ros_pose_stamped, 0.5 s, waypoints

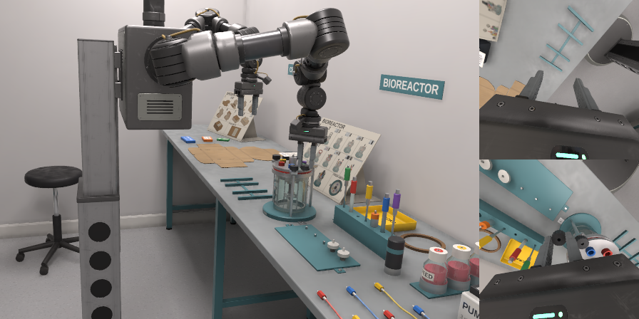R 507 -136 210, 0 0 -100, -76 64 0, 25. L 455 306 307, 0 0 -100, -92 -39 0, 60. Base. Camera -116 -1385 552, 30 92 -24, 95 -30 5
right_pose: {position: {x: 0.5066, y: -0.1363, z: 0.2103}, orientation: {x: 0.422, y: -0.907, z: 0.001, w: 0.003}}
right_gripper: {position: 0.0253}
left_pose: {position: {x: 0.4549, y: 0.3065, z: 0.3072}, orientation: {x: 0.834, y: -0.552, z: 0.000, w: 0.001}}
left_gripper: {position: 0.0599}
base: {forward: 0.0000, left: 0.0000, turn_left: 0.000}

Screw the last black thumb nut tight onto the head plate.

right_pose: {position: {x: 0.5705, y: -0.0504, z: 0.2308}, orientation: {x: 0.847, y: -0.532, z: -0.001, w: 0.001}}
right_gripper: {position: 0.0142}
left_pose: {position: {x: 0.4548, y: 0.3065, z: 0.3076}, orientation: {x: 0.834, y: -0.552, z: 0.000, w: 0.001}}
base: {forward: 0.0001, left: 0.0000, turn_left: 0.000}
